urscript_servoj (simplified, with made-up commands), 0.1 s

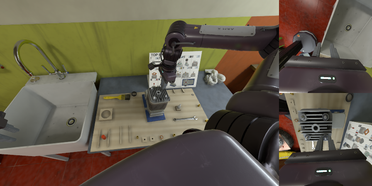R joints 135 68 -137 114 -80 12 55, 417 -350 1044, 0 0 -100, 97 -25 0, 16. L joints 132 57 -139 100 -75 19 29, 477 361 1053, 0 0 -100, 99 -13 0, 30. Torso joints 792. Base. Head -28 52. Camera 122 -35 1496, 54 -29 -79, -47 -88 0
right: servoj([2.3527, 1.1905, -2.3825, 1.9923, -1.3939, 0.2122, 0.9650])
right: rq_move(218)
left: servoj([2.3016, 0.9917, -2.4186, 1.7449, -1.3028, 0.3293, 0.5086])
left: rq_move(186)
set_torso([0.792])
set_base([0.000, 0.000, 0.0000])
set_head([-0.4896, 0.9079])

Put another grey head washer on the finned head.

right: servoj([2.3397, 1.1891, -2.3837, 1.9912, -1.3825, 0.2047, 0.9671])
right: rq_move(254)
set_base([0.000, 0.000, -0.0003])
